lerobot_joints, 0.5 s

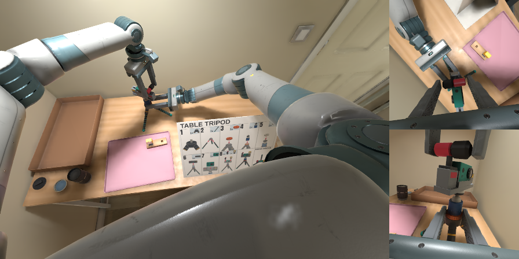R joints 61 23 -114 54 37 46 -147, 713 -9 938, 30 94 -13, 95 -31 0, 40. L joints 85 5 -96 68 88 -82 -73, 681 -43 1068, 0 -1 -100, -69 73 0, 67. Torso joints 903. Base. Camera 119 -28 1610, 44 -19 -87, -40 -92 0
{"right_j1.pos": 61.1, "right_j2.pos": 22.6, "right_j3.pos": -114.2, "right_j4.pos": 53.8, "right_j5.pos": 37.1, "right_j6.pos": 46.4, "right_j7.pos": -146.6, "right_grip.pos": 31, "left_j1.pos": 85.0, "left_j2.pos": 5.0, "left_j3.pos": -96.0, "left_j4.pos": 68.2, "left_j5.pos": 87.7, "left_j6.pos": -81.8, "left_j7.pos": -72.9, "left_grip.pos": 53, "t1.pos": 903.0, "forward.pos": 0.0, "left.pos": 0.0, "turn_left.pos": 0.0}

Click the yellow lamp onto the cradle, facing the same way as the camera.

{"right_j1.pos": 61.0, "right_j2.pos": 22.4, "right_j3.pos": -114.4, "right_j4.pos": 53.3, "right_j5.pos": 37.0, "right_j6.pos": 46.4, "right_j7.pos": -146.5, "right_grip.pos": 24, "left_j1.pos": 86.1, "left_j2.pos": 5.3, "left_j3.pos": -96.2, "left_j4.pos": 69.0, "left_j5.pos": 88.7, "left_j6.pos": -82.3, "left_j7.pos": -72.6, "left_grip.pos": 53, "t1.pos": 905.9, "forward.pos": 0.2, "left.pos": 0.0, "turn_left.pos": 0.0}
